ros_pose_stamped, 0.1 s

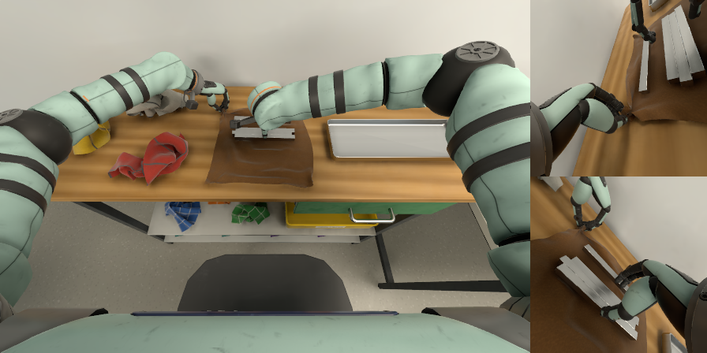R 540 1 887, 3 0 -100, 100 -1 3, 48, tips 12 9 104, 18 69 105, 3 69 105. L 631 141 867, 2 -2 -100, -63 78 -3, 0, tips 13 -37 102, 19 -47 105, 4 -45 103. Base. Head 0 55. Camera 127 0 1354, 47 0 -88, 0 -100 0
right_pose: {position: {x: 0.5395, y: 0.0005, z: 0.8868}, orientation: {x: 0.711, y: 0.703, z: 0.009, w: 0.011}}
right_gripper: {position: 0.0476}
right_thumb: {thumb_x: 0.0123, thumb_y: 0.0092, thumb_z: 0.1043}
right_index: {index_x: 0.0178, index_y: 0.0695, index_z: 0.1050}
right_middle: {middle_x: 0.0033, middle_y: 0.0693, middle_z: 0.1048}
left_pose: {position: {x: 0.6313, y: 0.1412, z: 0.8672}, orientation: {x: -0.333, y: 0.943, z: -0.013, w: 0.003}}
left_gripper: {position: 0.0000}
left_thumb: {thumb_x: 0.0126, thumb_y: -0.0366, thumb_z: 0.1020}
left_index: {index_x: 0.0187, index_y: -0.0471, index_z: 0.1047}
left_middle: {middle_x: 0.0041, middle_y: -0.0447, middle_z: 0.1027}
base: {forward: 0.0000, left: 0.0000, turn_left: 0.000}
head: {pan: -0.002, tilt: 0.960}

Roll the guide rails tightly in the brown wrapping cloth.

right_pose: {position: {x: 0.5377, y: 0.0034, z: 0.8867}, orientation: {x: 0.712, y: 0.702, z: 0.008, w: 0.010}}
right_gripper: {position: 0.0499}
right_thumb: {thumb_x: 0.0124, thumb_y: 0.0079, thumb_z: 0.1043}
right_index: {index_x: 0.0178, index_y: 0.0707, index_z: 0.1050}
right_middle: {middle_x: 0.0034, middle_y: 0.0703, middle_z: 0.1048}
left_pose: {position: {x: 0.6316, y: 0.1413, z: 0.8673}, orientation: {x: -0.333, y: 0.943, z: -0.013, w: 0.004}}
left_thumb: {thumb_x: 0.0147, thumb_y: -0.0451, thumb_z: 0.0985}
left_index: {index_x: 0.0169, index_y: -0.0381, index_z: 0.1014}
left_middle: {middle_x: 0.0041, middle_y: -0.0443, middle_z: 0.1025}
base: {forward: 0.0000, left: 0.0002, turn_left: 0.000}
head: {pan: -0.004, tilt: 0.960}
